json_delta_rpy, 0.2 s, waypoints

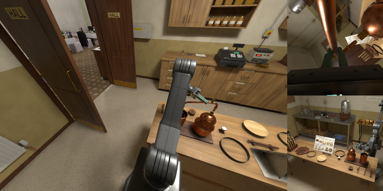R 536 -238 363, -59 -79 -17, 55 -24 -80, 13. Base. Camera -86 27 841, 73 25 -64, 32 -95 0

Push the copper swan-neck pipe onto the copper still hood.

{"arm": {"position": {"x": -1.6, "y": 4.7, "z": -20.0}, "grip": 0.00}, "base": {"forward": -0.1, "left": 0.3, "turn_left": 0.0}}
